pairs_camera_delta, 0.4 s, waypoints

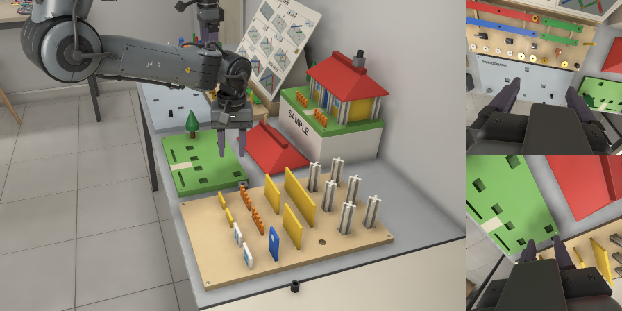R -3 -13 981, 0 83 55, 100 -1 1, 37. L -77 -349 1275, 1 83 55, 30 53 -80, 94. Base. Camera 611, -1 -83 -55

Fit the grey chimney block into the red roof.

R: position x=+26 y=+63 z=-7 rotation rx=-0.1 ry=-13.5 rz=-9.2 | L: position x=+0 y=+0 z=+0
